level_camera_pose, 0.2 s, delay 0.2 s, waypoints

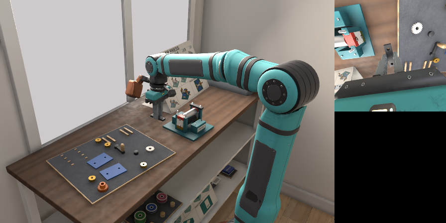R -31 627 1131, -1 100 -1, -58 -1 -82, 17. Camera 740, 1 47 88, 100 -2 0
R492657533499600499442499418017

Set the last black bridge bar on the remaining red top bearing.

R515649542500600500441500419000
